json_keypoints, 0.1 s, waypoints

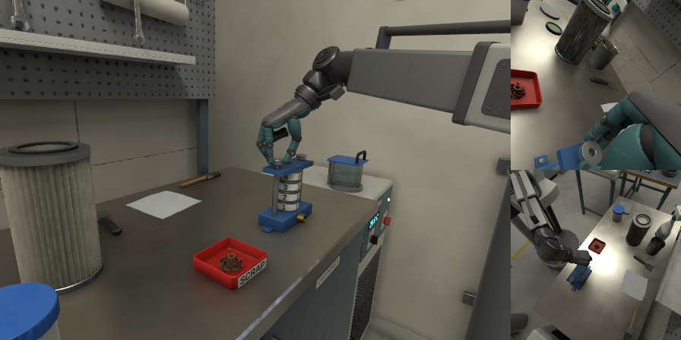R 727 -185 171, 0 1 -100, 67 74 0, 20, tips 15 29 122, 24 64 123, 6 65 123, -8 29 64, -17 31 57. Base. Camera 330 340 319, 64 -72 -26, -74 -67 4
{"arm": {"points": [726.9, -185.4, 290.7, 713.2, -199.4, 170.6, 740.4, -169.7, 170.8], "thumb": [15.5, 29.5, 121.9], "index": [24.1, 64.5, 123.1], "middle": [6.0, 65.2, 122.9], "ring": [-8.1, 29.0, 64.4], "little": [-17.0, 31.2, 56.7]}, "base": [0.0, 0.0, 0.000]}

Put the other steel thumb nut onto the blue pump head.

{"arm": {"points": [727.1, -186.4, 287.4, 718.3, -195.1, 167.3, 735.8, -176.0, 167.5], "thumb": [16.5, 39.5, 118.9], "index": [23.1, 60.5, 121.7], "middle": [6.0, 58.1, 120.9], "ring": [-7.8, 28.4, 64.4], "little": [-16.1, 30.5, 57.5]}, "base": [0.0, 0.2, 0.001]}
